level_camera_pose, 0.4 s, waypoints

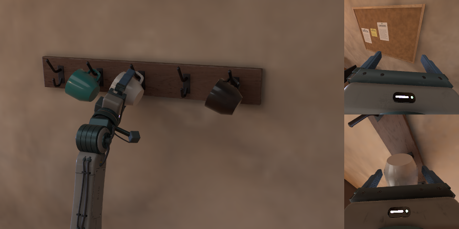R -129 281 1224, 33 -41 85, -24 83 50, 110. L -1130 307 1155, -5 7 100, 100 5 5, 110. Camera 1917, 0 28 96, 100 1 0
R468570556533459585476583550110 L218577539495507600600505505110

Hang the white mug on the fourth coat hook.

R468570556533459585476583550070 L218577539495507600600506505110
